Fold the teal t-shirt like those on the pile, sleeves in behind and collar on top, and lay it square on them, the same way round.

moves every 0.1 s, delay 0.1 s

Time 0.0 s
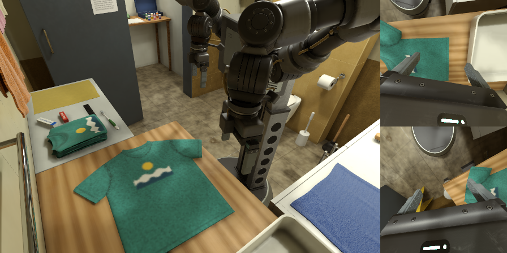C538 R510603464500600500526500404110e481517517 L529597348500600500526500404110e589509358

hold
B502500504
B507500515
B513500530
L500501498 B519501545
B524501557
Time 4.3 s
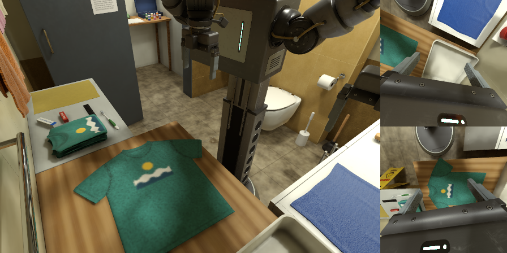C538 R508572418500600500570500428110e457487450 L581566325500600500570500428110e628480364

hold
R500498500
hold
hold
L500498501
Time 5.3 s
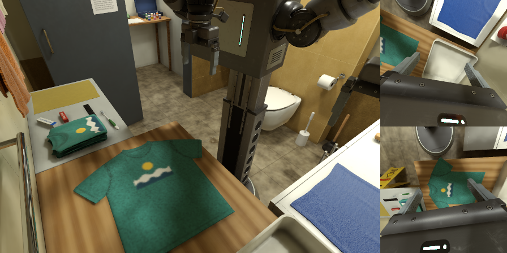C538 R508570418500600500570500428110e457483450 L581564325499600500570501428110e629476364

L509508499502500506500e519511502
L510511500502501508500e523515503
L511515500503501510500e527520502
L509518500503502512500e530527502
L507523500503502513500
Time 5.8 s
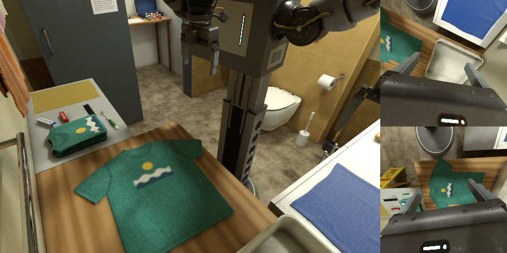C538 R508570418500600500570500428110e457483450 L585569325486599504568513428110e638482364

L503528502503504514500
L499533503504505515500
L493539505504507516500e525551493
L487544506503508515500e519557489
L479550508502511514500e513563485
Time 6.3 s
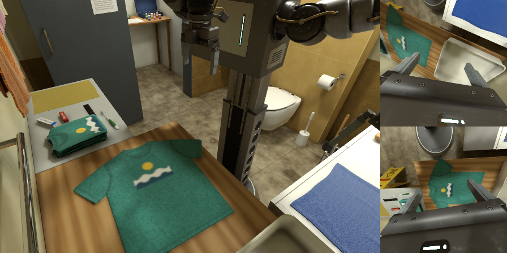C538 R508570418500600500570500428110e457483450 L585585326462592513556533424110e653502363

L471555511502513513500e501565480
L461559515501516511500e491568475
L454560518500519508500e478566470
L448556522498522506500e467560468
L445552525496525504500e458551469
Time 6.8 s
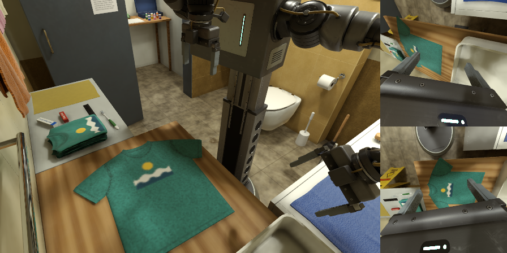C538 R508570418500600500570500428110e457483450 L568613333451583527526544414110e652535352

L442544526493528503500e447541467
L443537525490531501500e439529467
L448531524489532499500e436520471
L453524520487532498500e433510474
L458518514485531498500e433501478
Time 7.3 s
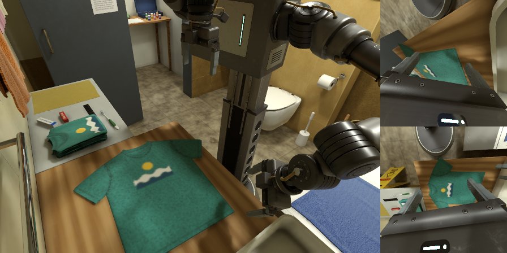C538 R508570418500600500570500428110e457483450 L541633345465586537479531408110e625554337

L465513508484531497500e434492482
L471508501483530496500e437484486
L475504495483528495500e440480490
L480500490483525495500e446477494
L484497487484522495500e455479498
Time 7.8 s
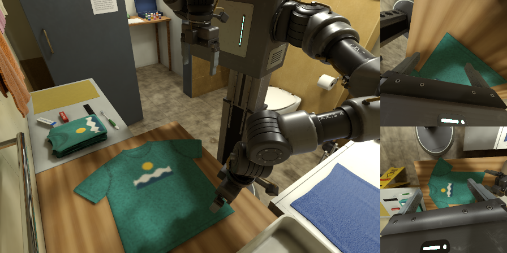C538 R508570418500600500570500428110e457483450 L525638347487596524435510424110e593550329

L487494486485520495500e459477500
L490494486487517495500e467480502
L492493486489513496500e473481502
L494494489491509497500
L496495493494506498500
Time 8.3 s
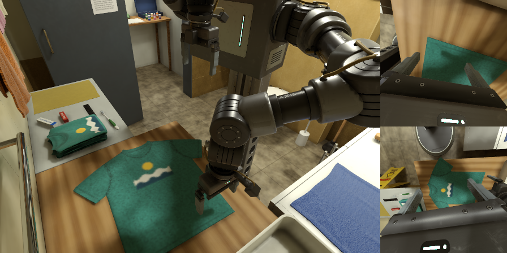C538 R508570418500600500570500428110e457483450 L519635340499600504416501446110e575539329

hold
L500499499
hold
hold
hold
hold
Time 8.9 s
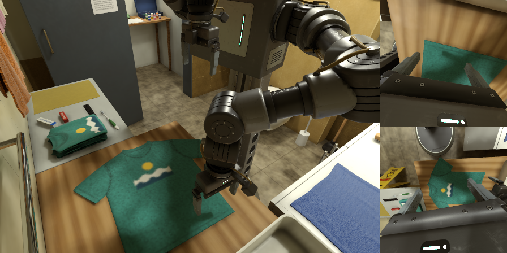C538 R508570418500600500570500428110e457483450 L519634339500600500414500449110e572537329

R500500500500501500500
R499501500500503500500
R499502499500505500500
R498503499500508500500
R497503498500511499500
R496504497499515499500
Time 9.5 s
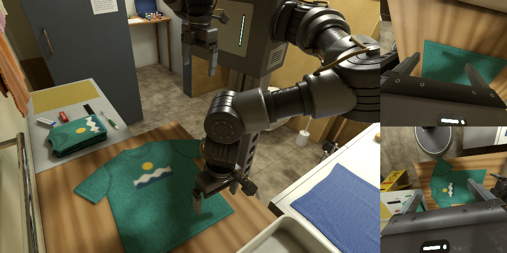C538 R507571417500600500564500423110e456484449 L519634339500600500414500449110e572537329

R495506497499518499500
R494507497500520499500e495504499
R494508496500523499500e495504499
R493508495500525499500e495505499
R493510496500528499500e493509499
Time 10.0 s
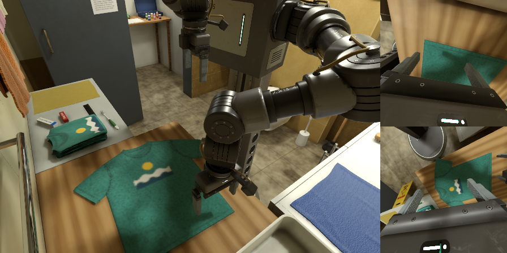C538 R505574416502600499534499406110e454486449 L519634339500600500414500449110e572537329

R492511496500530499500e492510499
R491512496500532499500e492510498
R490513495500534498500e491510499
R490514495500537498500e490511499
R489515496501539498500e490513499
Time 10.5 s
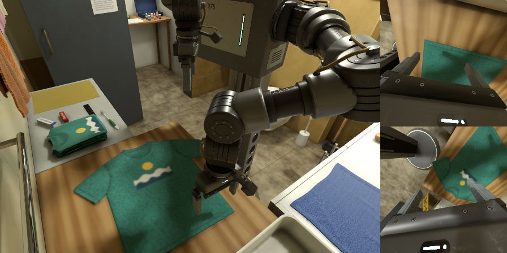C538 R501580413504600498480499402110e450491448 L519634339500600500414500449110e572537329

R489515496501541499500e491513498
R489517496501542499500e491514498
R488518496501543498500e490514499
R488519497501544498500e488515500
R487520498501545498500e489515500
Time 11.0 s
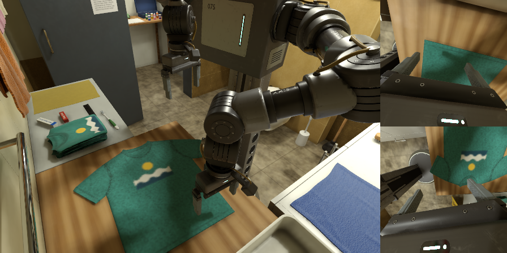C538 R495588411505600497421502439110e445498447 L519634339500600500414500449110e572537329

R487521499502546499500e490516499
R487520499502546499500e491516499
R487521500502547499500e490516500
R487521501502547498500e490516501
R487522501502547498500e491516501
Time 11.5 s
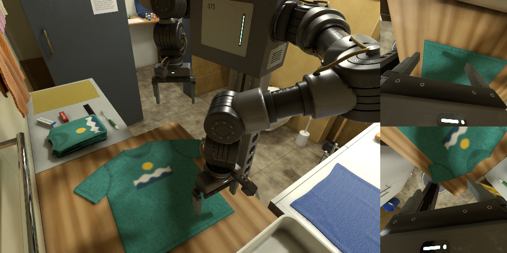C538 R489598411505600497401505513110e440506447 L519634339500600500414500449110e572537329

R486522502502547499500e491516501
R487522503502546499500e492516501
R488522504502546499500e491516502
R488522504502545499500e492517502
R488521505502543500500e492516502
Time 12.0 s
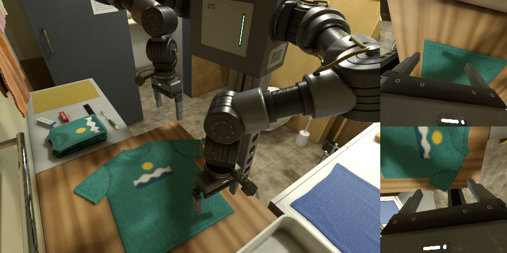C538 R482610412505600497441505580110e435514448 L519634339500600500414500449110e572537329

R488521505502542500500e494516501
R489521506502541500500e493514502
R490520506502539500500e494513502
R490519507502537500500e493514503
R491518507502535500500e495514502
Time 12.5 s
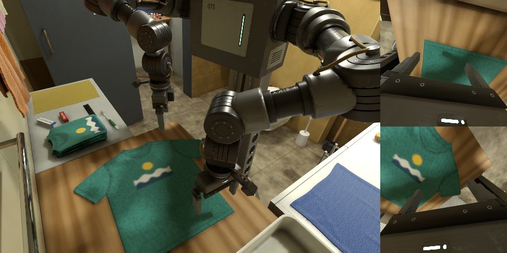C538 R477620415503600497507502600110e432522449 L519634339500600500414500449110e572537329

R492517508502534500500e494513503
R492516507501532500500e495512503
R492515507501529501500e495511503
R493514506501526501500e498510501
R495512506501524501500e498509501
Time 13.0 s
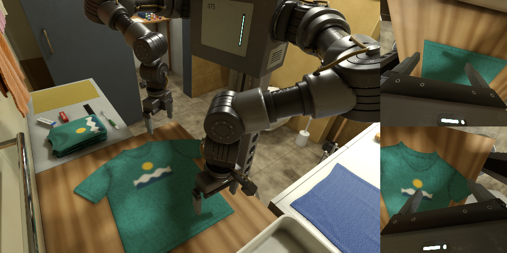C538 R472628418501600499558500582110e429528450 L519634339500600500414500449110e572537329

R495511506501521500500e496508503
R496509505501518500500e497506502
R496508504500515501500
R497506504500512501500
R498506504500510500500
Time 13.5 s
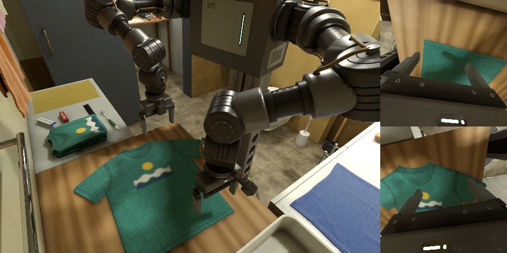C538 R470633420500600500581500559110e428531451 L519634339500600500414500449110e572537329

R498503502500507500500
R499502501500504500500
hold
hold
hold
R500504501500500500478 L500505500500500500478
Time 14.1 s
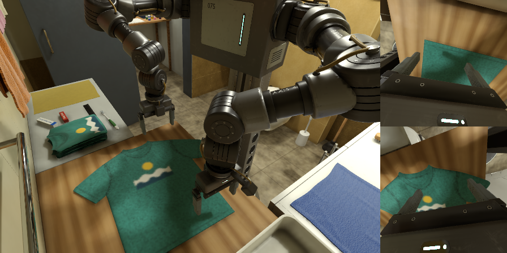C538 R470634421500600500586500551110e427534452 L519634339500600500414500449110e572537329

R500510501500500500460 L500510500500501500460
R500515501500500500460 L499515500500501500460
R499518501500500500460 L498518500500500500460
R499520500500501500462 L498520500500500500465
R500521501e502513498 L499521500
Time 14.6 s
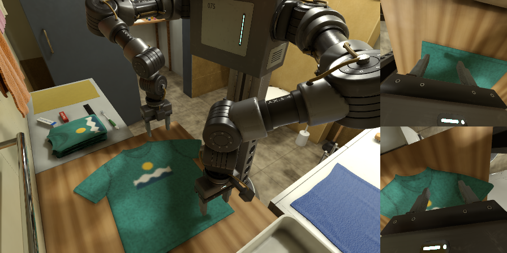C538 R469641422500600500586500551063e427538452 L518641339500600500414500449060e571541330

R500521501 L499520500
R500519501 L499519500
R500516501 L499516500e494508502
R499514501 L499514501
R500512501 L499512500
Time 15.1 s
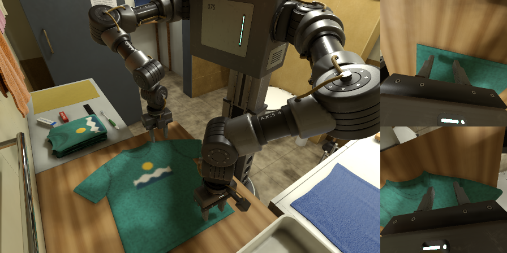C538 R469650422500600500586500550046e428545451 L518650339501600500414501449047e568547330

R500511500 L500511500
R500509500 L500510500
R500508500 L500508500
R500506500 L500506500
R500505500 L500504501
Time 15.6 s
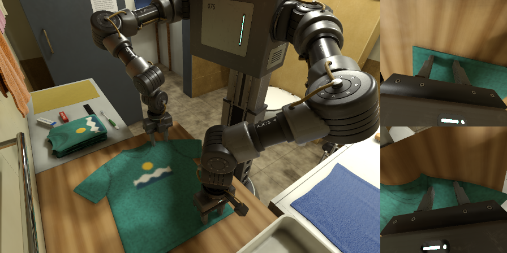C538 R469655422500600500586500550046e429549451 L517655339500600500414500449047e567550331

R500503501 L500503501
R500502501 L500502500500501500500
L500502500
hold
L500502500500500500500
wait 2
R500502500500500500491 L500502500500500500491
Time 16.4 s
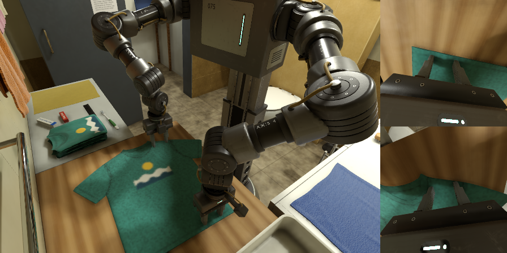C538 R469656422500600500586500550046e429550451 L517656339500600500413500450047e567551331

hold
hold
R500501500501500500503
L501502500500500500503
hold
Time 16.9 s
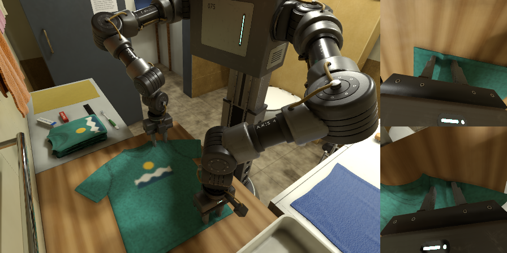C538 R469656422500600500586500550039e429550451 L517656339500600500413500450038e567551331

hold
hold
R500502500500500500492 L500502500500500500492
hold
hold
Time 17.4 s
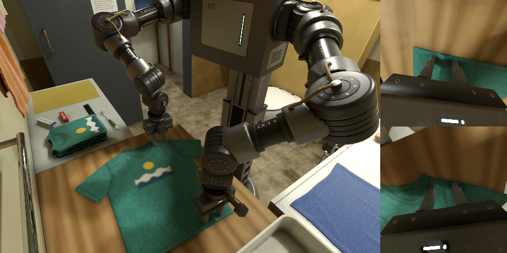C538 R469656422500600500586500550041e429550451 L517656339500600499413499450034e567551331

hold
hold
hold
R499501501500500499496 L500502500501500500496
hold
hold
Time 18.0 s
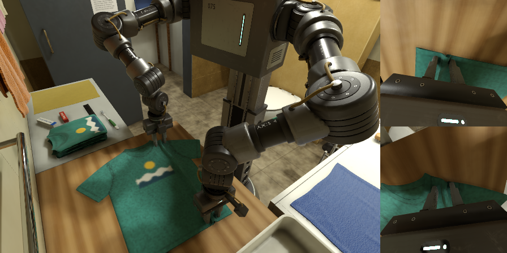C538 R469656422500600500586500550029e429550451 L517656339500600500413500450029e567551331

R500502500
R500502500501500500493 L501502500500500500493
hold
hold
R500501500500500500500 L500502500
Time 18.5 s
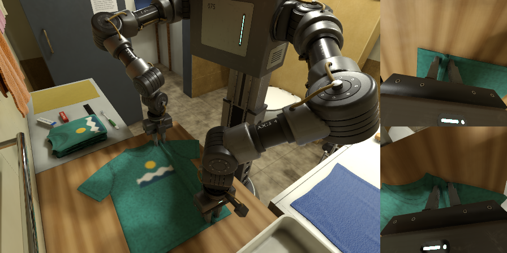C538 R469656422500600500586500550022e429550451 L517656339499600500413500450022e567551331

R500502500500500500495 L500502500500500499495
hold
hold
hold
R500502501500500500494 L500502500500500500494
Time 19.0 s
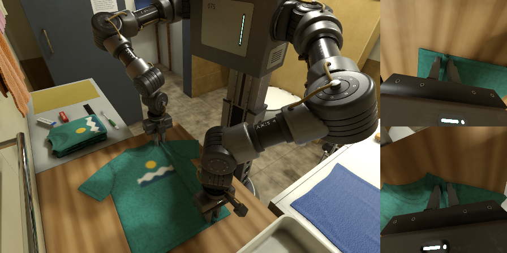C538 R469656422500600500586500550018e429550451 L517656339500600500413500450018e567551331

hold
hold
hold
R500502500501500500494 L500502500500500500494
R500502500501500500494 L501502500500500500494
R500502500
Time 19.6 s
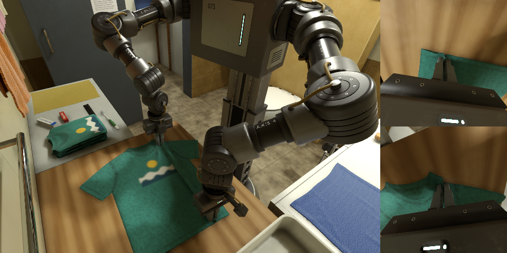C538 R469656422500600500586500550004e429550451 L517656339500600500413500450004e567551331

hold
hold
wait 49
R500498500 L500498500
R500494500 L500494499
R500490500 L500490499
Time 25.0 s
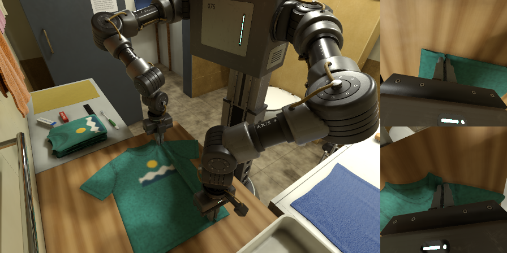C538 R469655422500600500586500550004e429550451 L518655339500600500413500450004e567551331

R500488501 L501488500
R500486501 L501486500
R500485501 L500486500
R500485500 L500485500
R499485500 L500485500
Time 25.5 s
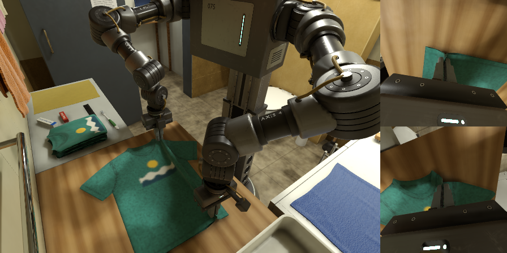C538 R469649422500600500586500550004e428546451 L518649339500600500413500450004e569547330

R498484500 L500483500500499500500
R498483500500499500500e498483501 L501483502
R496481500500498500500 L501482503500498500500
R495481499500498500500 L501481503500497500500e503485499
R493481498500497500500 L502481503500497500500
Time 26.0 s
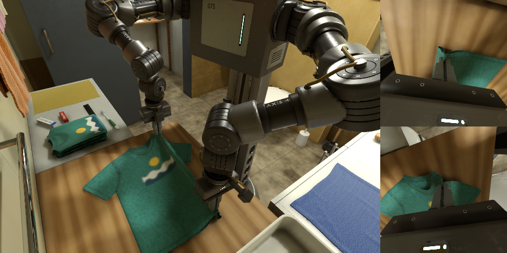C538 R468640422500600500586500552004e427539452 L518641339500600500414500448004e570542330

R492481498500496500500 L502480504500497499500
R490480498500496500500 L503480506500496499500
R490479497500496500500 L502479506500495500500
R489479497500495500500 L503479507500495500500
R488478496500494500500 L503478507500494500500
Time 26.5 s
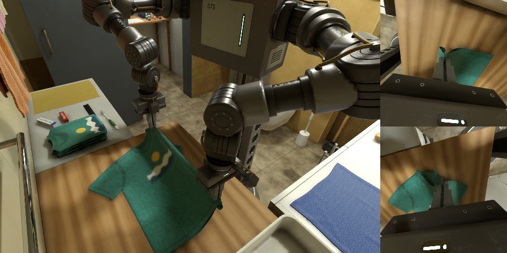C538 R464631421500600500582500557004e425530455 L519630341500600500418500443004e572536329

R487478496501494500500 L503478508500494500500
R487479496500494500500 L502479508500494500500e502483501
R491486498500496500500 L502487506e500485501
R496494499
hold
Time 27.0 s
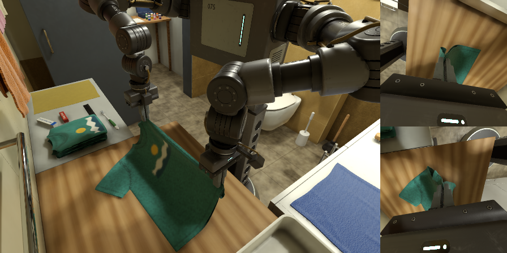C538 R458621419500600500577500564004e423522459 L520622345500600499423499436004e574529329

hold
hold
hold
hold
hold
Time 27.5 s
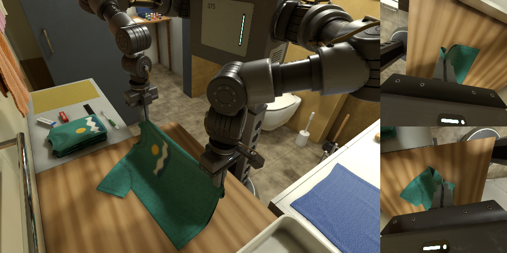C538 R458622419500600500577500564004e423522459 L520622345500600500423500436004e574529329

L500499500
hold
hold
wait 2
R494491498500497500500 L501491504500497500500
R489482496500495500500e499483506 L502483508500494500500e502484502
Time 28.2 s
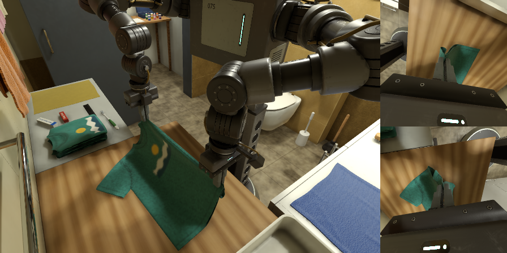C538 R458622419500600500577500564004e423522459 L520621345500600500423500436004e574528329

R485476494500493500500e499478508 L503477511500493500500e501476504
R485477495500492500500e500480508 L503476512500493500500e500476504
R485477494500492500500 L503476512500492500500
R485477493500493500500 L502477512500492500500e501480504
R485477492500492500500 L502477512501492500500e500476506
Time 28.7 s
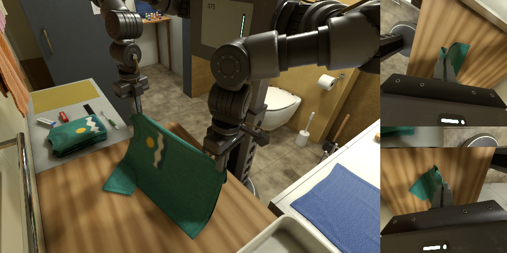C538 R451611416500600500568500573004e423514462 L522610350500600499432499427004e575519331

R485477492500492500500 L502477512501492499500e499476506
R485477493500492500500 L502477513500492499500e500480505
R485477493500493500500 L501477514500493500500
R486478492500493500500 L501478513500493500500
R487478492500492500500 L500478512500492500500e500479507
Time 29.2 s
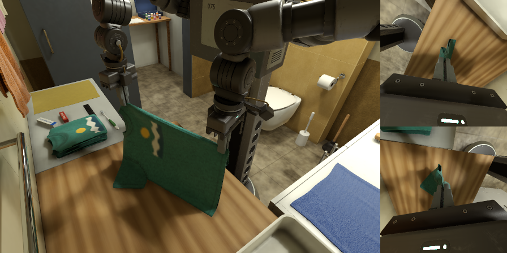C538 R444599412500600500558500581004e424506465 L522599356500600500442500419004e575509333

R487479491500492501500 L500479512500492500500e498474510
R488479492500493501500 L500479513500493500500e499476510
R488479492500493500500 L500479514500493500500e500481508
R489479492500493500500 L500479513501493500500e500485508
R490480492500493500500 L500480512501494500500
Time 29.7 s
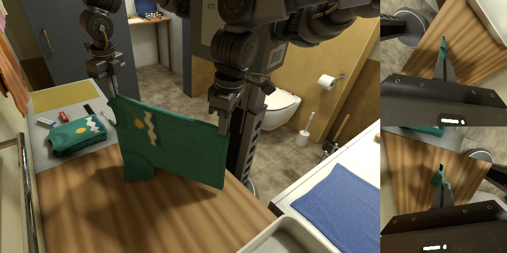C538 R437589408500600500547500588004e426499466 L523589362500600499453499412004e575499337

R491481492500494500500 L499481511501494500500
R491482493500494500500 L499482511500494499500
R491482494500495501500 L499482510500494499500
R492483494500495501500 L499483510500495500500
R493483494500496500500 L499483509500496500500
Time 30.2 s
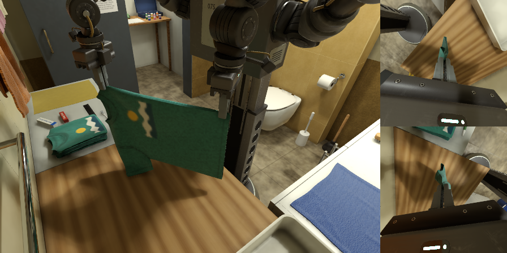C538 R433580405500600500538500593004e430494465 L522580368500600500462500407004e575492341

R495485495500496500500 L499485508500496500500
R496486496500496500500 L500486506500496500500
R496486496 L499487506500497500500
R496487497500498500500 L499487505500498500500
R497489498 L500488503
